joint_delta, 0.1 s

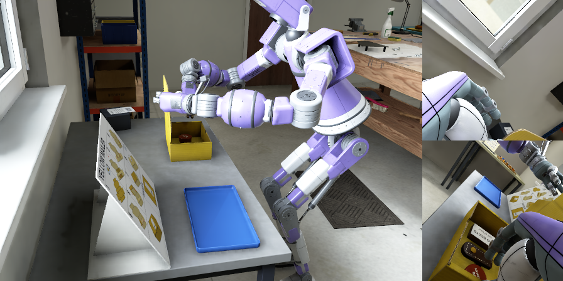R joints 66 37 -30 102 84 -75 -50, 504 -93 107, 13 20 -97, 9 97 21, 29, tips 15 25 124, 24 69 125, 6 69 125, -10 40 66. L joints 89 60 -61 88 147 -29 10, 614 160 266, -1 -98 -18, -100 0 2, 28, tips 15 -25 124, 24 -69 125, 6 -68 125, -10 -40 66. Torso joints 361. Base. Camera 728 1490 655, -18 -90 -39, -98 19 2

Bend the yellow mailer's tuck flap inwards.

R481496495488492516479501t500500499i500500500m500500501r500500500 L497485502522451527548501t500500500i500500500m500500500r500500500 B500500500
